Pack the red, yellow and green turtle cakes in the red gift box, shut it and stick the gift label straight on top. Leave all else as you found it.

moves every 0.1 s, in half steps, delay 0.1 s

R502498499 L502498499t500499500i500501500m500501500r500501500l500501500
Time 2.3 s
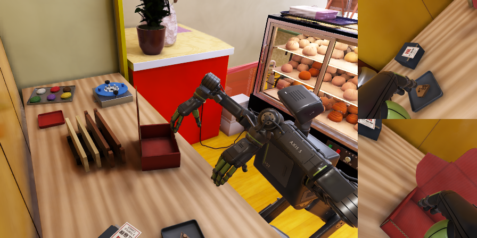C532 R512655485500600499407500464096t515488623i521606624m504606625r487607622l472604602e545644561 L545649408500600500593500537096t515512623i521394624m504394625r487393622l472396602e612627359

L510502492500498500500t500496501i500505501m500505500r500505500l500503502
L521510481500494500500i500506501
L538520462500488500500t500495501m500505500r500505500
L553530445500482500500t500493501i500503500m500500501l500503501
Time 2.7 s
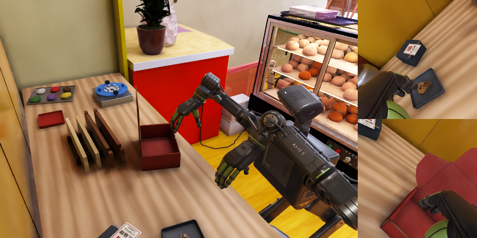C532 R512655485500600499407500464096t515488623i521606624m504606625r487607622l472604602e545644561 L548651405500600500592500540095t515509624i521400625m504398625r488398622l472398604e613628357

L561536437500478502500t500487502i500505501m500501500
L564538436500478500500t499500500i500499500m500501500
L553532445498482500500i500498500l501502501
L539524460498488500500t500506499m500501500e543520478
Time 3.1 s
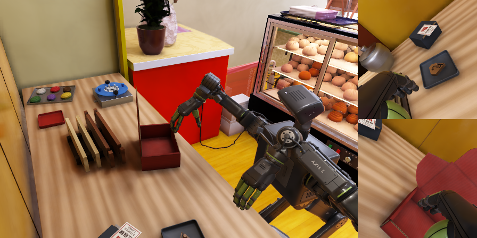C532 R512655485500600499407500464096t515488623i521606624m504606625r487607622l472604602e545644561 L560659392499600500584501554085t515501625i521402626m504400625r488400622l472401605e624635348

L522514477500492498500
R501498502 L510504492
Ll500499500
hold
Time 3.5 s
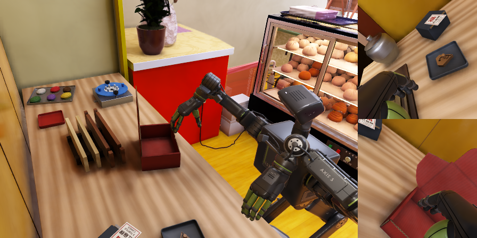C532 R512655485500600499407500464096t515488623i521606624m504606625r487607622l472604602e545644561 L564662387500600500582500558090t515505625i521401626m504400626r488400622l473403606e631638345

Ll499498499
hold
hold
L502496499
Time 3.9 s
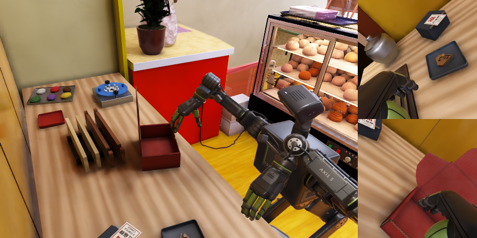C532 R512655485500600499407500464096t515488623i521606624m504606625r487607622l472604602e545644561 L564661388500600500582500558090t515505625i521401626m504400626r488400622l472403606e630638345

hold
hold
hold
R502494500 L502494500
R502484500e500486500 L502484500e500484500
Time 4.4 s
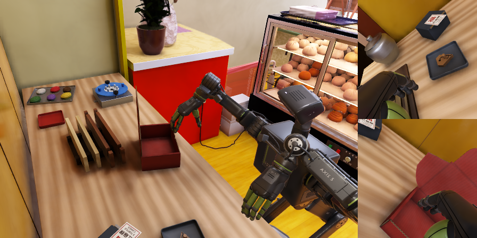C532 R512655485500600499407500464096t515488623i521606624m504606625r487607622l472604602e545644561 L564661387500600500582500558090t515505625i521401626m504400626r488400622l473403606e631638345

R502470499e500472500 L502470500e500470500
R502458499e500460500 L502458500e500460500
R502450500e500456498 L502450500e500456502
R502446500e500454498 L502446500e499454504
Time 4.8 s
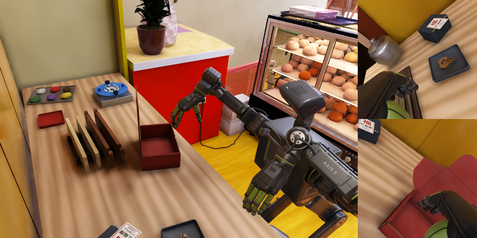C532 R512648485500600499407500464096t515488623i521606624m504606625r487607622l472604602e545638561 L564654387500600500582500558090t515505625i521401626m504400626r488400622l473403606e631632345

R502452500e500458498 L502454500e500458502
R502462500e500462500 L502462500e500462500
R500462500e500462502 L502462500e500462500
R500460502e500462502 L502460500e500460500
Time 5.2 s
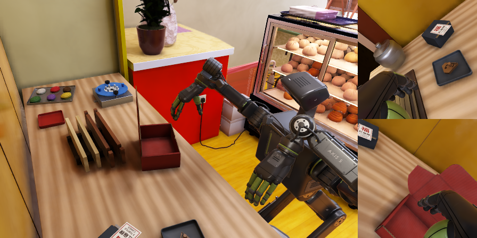C532 R512638485500600499407500464096t515488623i521606624m504606625r487607622l472604602e545629560 L564644387500600500582500558090t515505625i521401626m504400626r488400622l473403606e631623346

R502458500e500460502 L502460500e500460500
R504458501e500460500 L502458500e500460500
R504460501e500460500 L502460500e500460500
R502460500e500460500 L502458500e500460500
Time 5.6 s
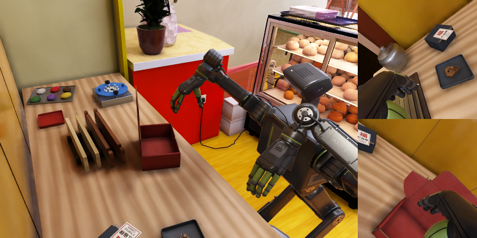C532 R512629485500600499407500464096t515488623i521606624m504606625r487607622l472604602e545620560 L564635387500600500582500558090t515505625i521401626m504400626r488400622l473403606e631614345

R502458500e500460500 L504458501e500460500
R502462500e500462502 L504462501e500462498
R504472501e499468504 L504474501e501466496
R504486501e501482504 L502486500
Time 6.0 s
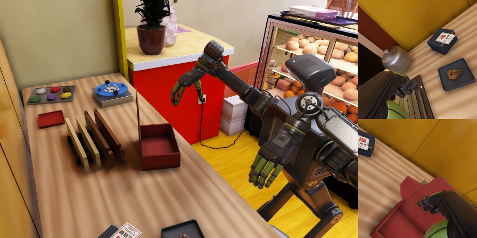C532 R512621485500600499407500464096t515488623i521606624m504606625r487607622l472604602e545611560 L564627387500600500582500558090t515505625i521401626m504400626r488400622l473403606e631606345

hold
hold
hold
hold
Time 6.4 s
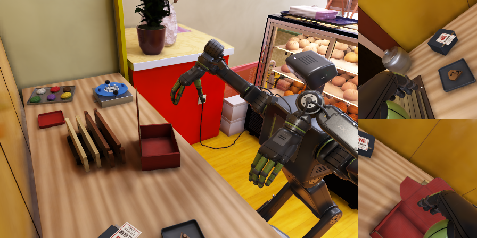C532 R512621485500600499407500464096t515488623i521606624m504606625r487607622l472604602e545609561 L564627387500600500582500558090t515505625i521401626m504400626r488400622l473403606e631603345

hold
L502498500
R505500497499500498500
R510504494495498495500
R515506491492498492500
R519508488491496487500
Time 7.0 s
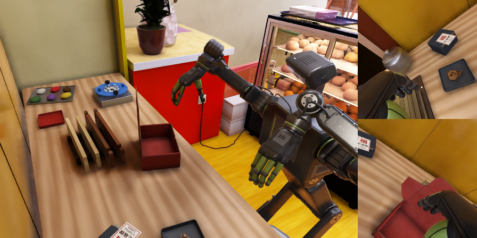C532 R513621484502600498407501463096t515488623i521606624m504606625r487607622l472604602e545609561 L564627387500600500582500558090t515505625i521401626m504400626r488400622l473403606e631603345

R524510486487496484500e502506507
R529510483485496480500e504506509
R534510482483496477500e504508509
R538510479480496472500e504508509
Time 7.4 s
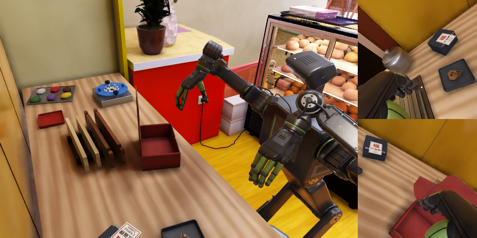C532 R518624481514598489409509460096t515488623i521606624m504606625r487607622l472604602e545611562 L564627387500600500582500558090t515505625i521401626m504400626r488400622l473403606e631603345

R546508474477498467500e503512511
R550504474474498464500e503514511
R554498475473498460500e503516513
R558490476472500456500e505516514
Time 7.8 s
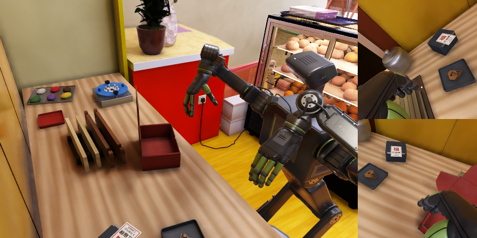C532 R528625475537589474413522456096t515488623i521606624m504606625r487607622l472604602e546613565 L564627387500600500582500558090t515505625i521401626m504400626r488400622l473403606e631603345

R558482476469502451500e506518516
R560474476469504445500e506520516
R557462479468504440500e508518517
R552454482469506436500e510518517
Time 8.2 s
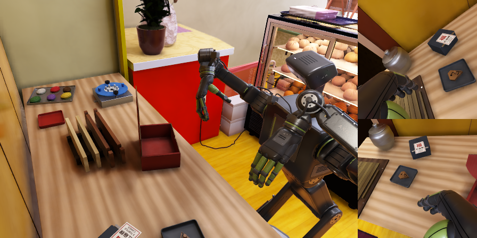C532 R541621468565562456425542449096t515488623i521606624m504606625r487607622l472604602e547617568 L564627388500600500582500558090t515505625i521401626m504400626r488400622l473403606e631603345

R543442486468508430500e508522517
R533432492469510426500e512522519
R521426497470512422500e513522520
R508422502471512418500e513524520
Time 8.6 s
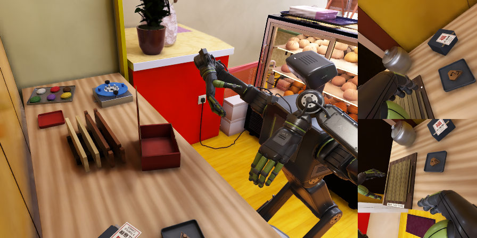C532 R551607465581511442449562440096t515488623i521606624m504606625r487607622l472604602e549621572 L564627387500600500582500558090t515505625i521401626m504400626r488400622l473403606e631603345

R489420510473512413500e514522518
R471420515476512409500e516520519
R453428521476512407500e518520519
R437438527477512403500
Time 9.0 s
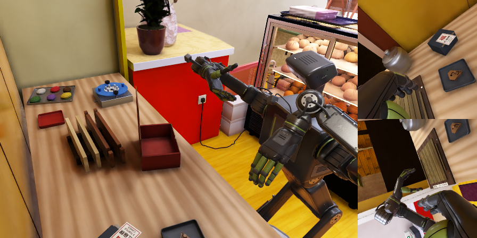C532 R548588466562450439487570430096t515488623i521606624m504606625r487607622l472604602e553626576 L564627388500600500582500558090t515505625i521401626m504400626r488400622l473403606e631603345

R424452532480510400500
R411464533481508396500
R397474525484504386500
R385482508485498372500
